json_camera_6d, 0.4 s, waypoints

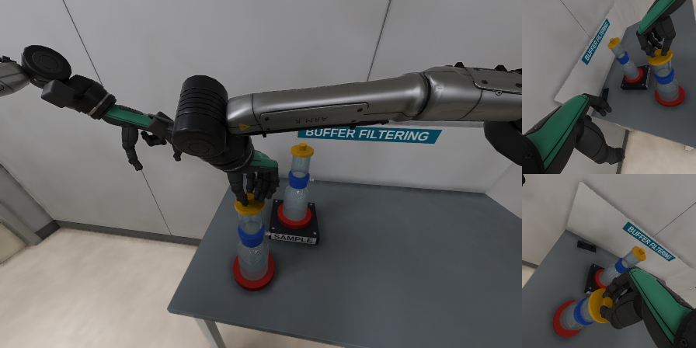R -26 47 372, 1 83 56, 44 -51 74, 12, tips 15 32 124, 21 60 126, 3 59 125, -12 53 122, -28 55 109. L -254 -35 431, 1 83 55, -82 32 -47, 71, tips 15 -4 124, 23 -90 125, 6 -89 125, -10 -40 66, -21 -40 59. Base. Camera 532, -1 -84 -55
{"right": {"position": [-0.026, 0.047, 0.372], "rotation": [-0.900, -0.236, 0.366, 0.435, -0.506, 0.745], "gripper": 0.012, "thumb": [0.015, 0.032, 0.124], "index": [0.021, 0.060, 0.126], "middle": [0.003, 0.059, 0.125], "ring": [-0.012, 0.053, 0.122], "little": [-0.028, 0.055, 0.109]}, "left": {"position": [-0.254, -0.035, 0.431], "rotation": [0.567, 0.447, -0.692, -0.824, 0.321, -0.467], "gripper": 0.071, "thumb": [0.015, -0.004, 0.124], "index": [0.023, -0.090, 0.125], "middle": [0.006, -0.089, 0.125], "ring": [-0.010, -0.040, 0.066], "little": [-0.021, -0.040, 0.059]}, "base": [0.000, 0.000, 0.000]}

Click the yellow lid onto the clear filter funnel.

{"right": {"position": [-0.026, 0.043, 0.370], "rotation": [-0.904, -0.230, 0.362, 0.428, -0.503, 0.751], "gripper": 0.000, "thumb": [0.017, 0.053, 0.116], "index": [0.020, 0.046, 0.121], "middle": [0.005, 0.054, 0.122], "ring": [-0.012, 0.053, 0.122], "little": [-0.028, 0.055, 0.109]}, "left": {"position": [-0.255, -0.036, 0.433], "rotation": [0.567, 0.447, -0.692, -0.824, 0.321, -0.468], "gripper": 0.071, "thumb": [0.015, -0.004, 0.124], "index": [0.024, -0.090, 0.125], "middle": [0.006, -0.089, 0.125], "ring": [-0.010, -0.040, 0.065], "little": [-0.022, -0.039, 0.058]}, "base": [0.000, 0.000, 0.000]}
